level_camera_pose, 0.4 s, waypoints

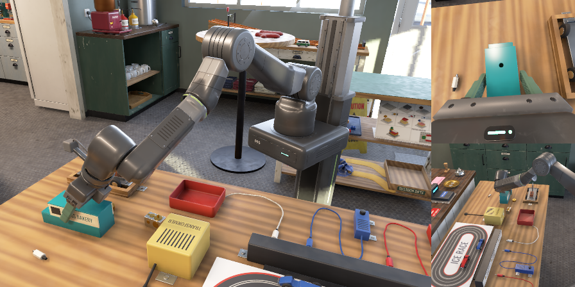R -327 500 671, -52 83 18, 33 0 94, 70. Base. Camera 547, 1 43 90, 100 -2 0
R418625418448583518533500594070 B500500500

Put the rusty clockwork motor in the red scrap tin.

R419611420448583519533500594070
